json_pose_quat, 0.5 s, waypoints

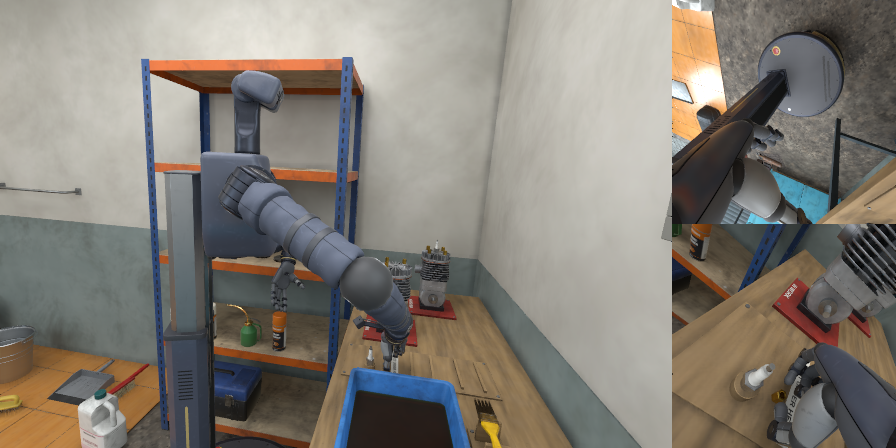R 459 -139 21, -1 0 -100, 33 94 0, 13, tips 17 27 106, 17 67 108, 6 43 74, -10 41 66, -21 39 60. L 199 150 119, 26 -88 -40, 57 -20 80, 96, tips 15 12 123, 21 -106 124, 4 -106 125, -13 -107 122, -28 -104 102. Base. Camera 116 -969 602, 20 96 -18, 98 -19 5
{"right": {"position": [0.459, -0.139, 0.021], "rotation": [0.004, -0.166, -0.986, 0.001], "gripper": 0.013, "thumb": [0.017, 0.027, 0.106], "index": [0.017, 0.067, 0.108], "middle": [0.006, 0.043, 0.074], "ring": [-0.010, 0.041, 0.066], "little": [-0.021, 0.039, 0.060]}, "left": {"position": [0.199, 0.150, 0.119], "rotation": [0.542, 0.772, 0.326, -0.061], "gripper": 0.096, "thumb": [0.015, 0.012, 0.123], "index": [0.021, -0.106, 0.124], "middle": [0.004, -0.106, 0.125], "ring": [-0.013, -0.107, 0.122], "little": [-0.028, -0.104, 0.102]}, "base": [0.000, 0.000, 0.000]}

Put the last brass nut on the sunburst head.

{"right": {"position": [0.459, -0.139, 0.007], "rotation": [0.004, -0.166, -0.986, 0.003], "thumb": [0.017, 0.027, 0.107], "ring": [-0.010, 0.040, 0.066]}, "left": {"position": [0.199, 0.150, 0.120], "rotation": [0.543, 0.772, 0.326, -0.060]}}
